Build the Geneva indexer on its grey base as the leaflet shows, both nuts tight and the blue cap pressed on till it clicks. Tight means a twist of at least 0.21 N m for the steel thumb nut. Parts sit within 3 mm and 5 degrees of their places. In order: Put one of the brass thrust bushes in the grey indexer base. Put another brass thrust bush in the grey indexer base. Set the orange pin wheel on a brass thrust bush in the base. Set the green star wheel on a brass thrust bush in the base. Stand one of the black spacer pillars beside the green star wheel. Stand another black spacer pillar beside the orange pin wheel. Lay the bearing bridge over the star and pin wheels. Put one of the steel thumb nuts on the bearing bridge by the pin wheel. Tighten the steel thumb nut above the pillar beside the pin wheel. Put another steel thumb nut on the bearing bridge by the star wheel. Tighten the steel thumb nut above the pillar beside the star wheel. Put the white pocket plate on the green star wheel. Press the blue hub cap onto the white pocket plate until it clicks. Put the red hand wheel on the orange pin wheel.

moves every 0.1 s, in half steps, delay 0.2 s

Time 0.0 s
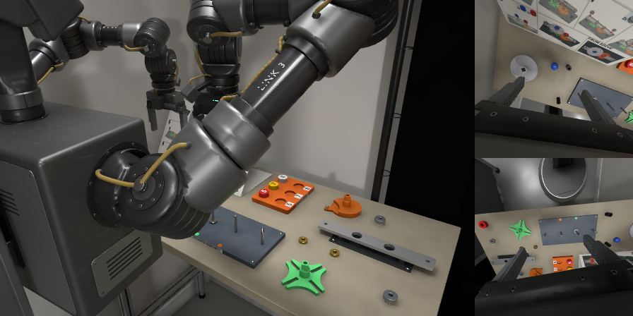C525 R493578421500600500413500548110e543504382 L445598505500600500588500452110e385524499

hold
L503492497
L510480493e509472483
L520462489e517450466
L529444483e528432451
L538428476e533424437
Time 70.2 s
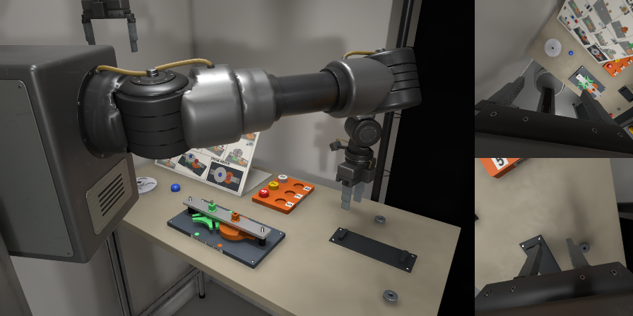C525 R579633451499600500576501565048e563538399 L416535494500600500599500484110e371470447

R562528505501504497500
R535528504
R512518503
hold
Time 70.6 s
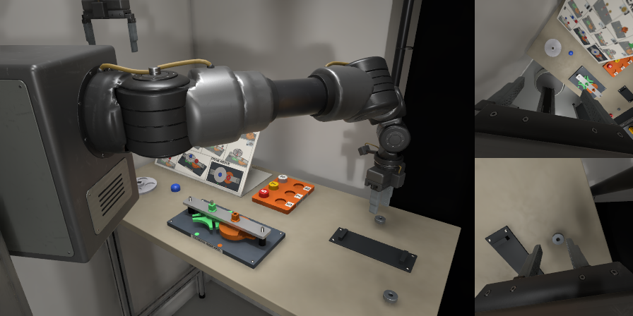C525 R597638452500600500579500562048e558544410 L416535494500600500599500484110e371470447

R501500502
hold
hold
hold
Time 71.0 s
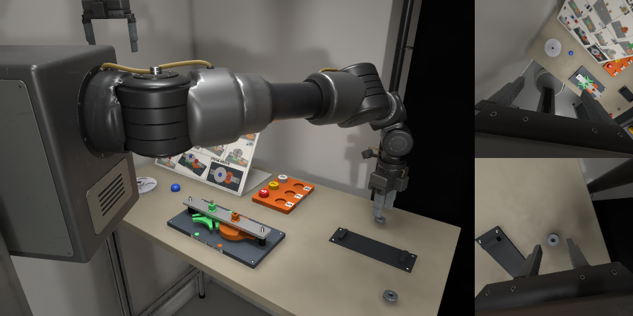C525 R599640453500600500579500562048e557547412 L416535494500600500599500484110e371470447

R496516500
R494532501
R496540500
R499536503
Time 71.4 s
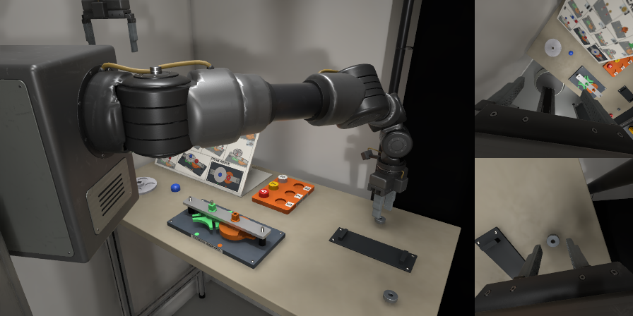C525 R599642453500600500579500562048e557547412 L416535494500600500599500484110e371470447

R500524500
hold
hold
R500498500500500500460
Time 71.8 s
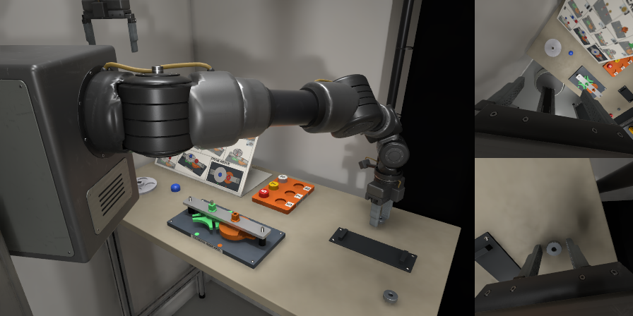C525 R598649453500600500579500562048e555553414 L416535494500600500599500484110e371470446

R500498500500500500460
R500500500500500500460
R500500500500500500463
hold
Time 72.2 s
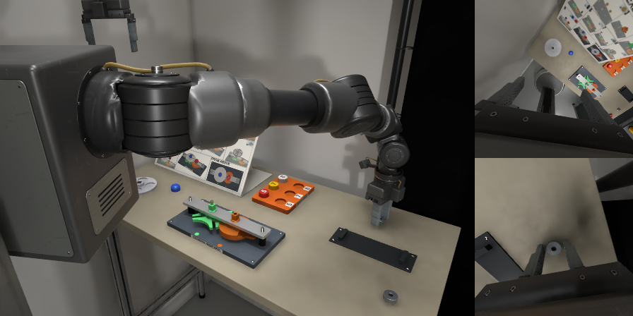C525 R598648453500600500579500562030e555553414 L416535494500600500599500484110e371470447

hold
R497498499
R488490497500496500500
R474480492500490500500
R451472485500478500500
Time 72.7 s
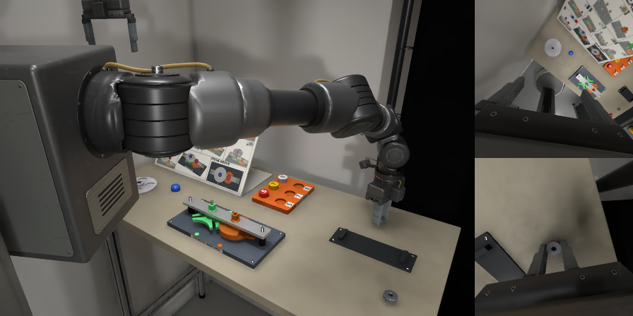C525 R598648453500600500579500562027e555553414 L416535494500600500599500484110e371470447

R430468477500470500500
R415470473501464502500
R411472473501460502500e525462438 Le498500501
R408476472498458501500
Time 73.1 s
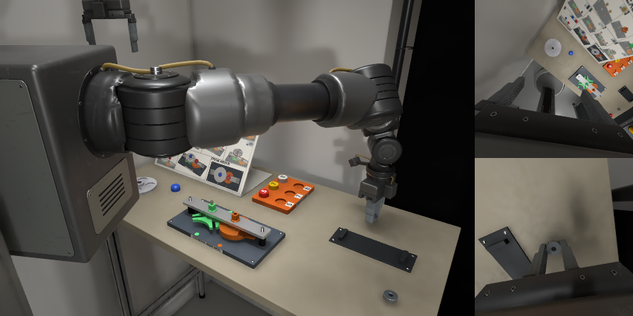C525 R590644450501600500570499571027e561545404 L416535494500600500599500484110e371470447

R407476470498458501500
R407478470498460501500
R407478470499460503500
R408478472499460503500
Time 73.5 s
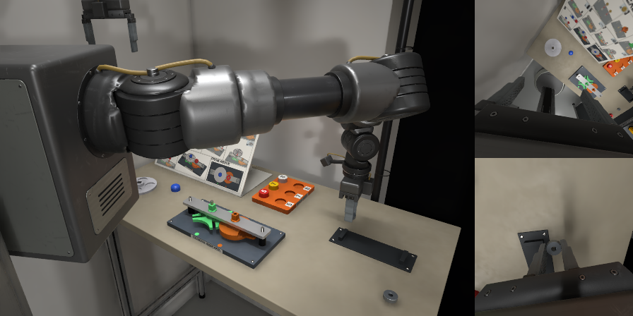C525 R572639445501600500548499588027e565538392 L416535494500600500599500484110e371470447

R408476472498460501500
R406476472498458501500
R408478472498458501500
R407478470499458503500e497486508
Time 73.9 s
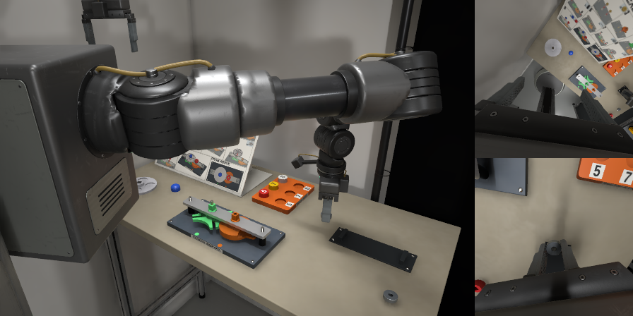C525 R554634439501600500522499598027e567537387 L416535494500600500599500484110e371470447

R407478470499460503500
R407478470498460501500
R408482472500460500500
R411488474500460500500
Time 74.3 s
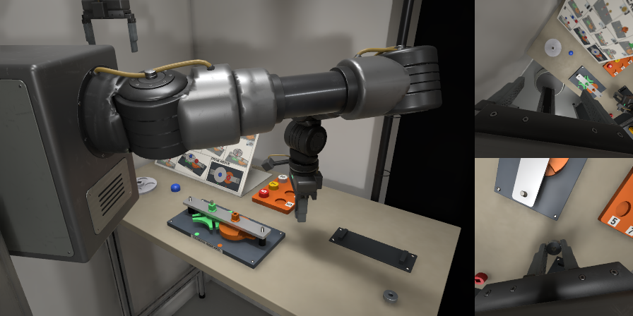C525 R536630434500600500494500600027e566535388 L416535494500600500599500484110e371470447

R419494476498464501500
R439506482498474501500
R461516487498484501500
R484514494
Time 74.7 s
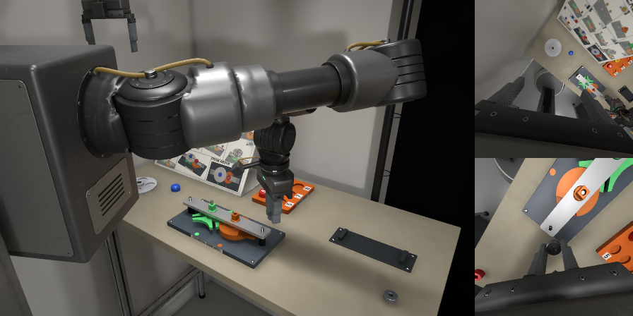C525 R519627428501600500468500595027e564533397 L416535494500600500599500484110e371470447

hold
R500500500501500502500
hold
hold
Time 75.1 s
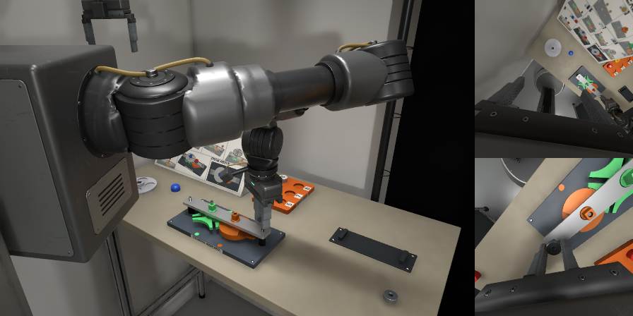C525 R514630427500600500461501592027e562535402 L416535494500600500599500484110e371470447

hold
R500504500
R500510500
R500514500
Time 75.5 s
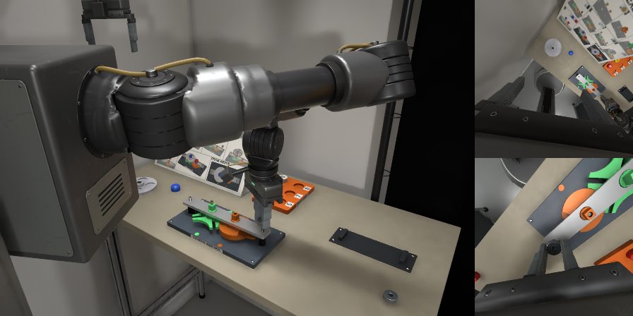C525 R514630427500600500461500592027e562535401 L416535494500600500599500484110e371470447

R500516500
R500514500e498502505
R498512501500508500500
R498508501502546499500
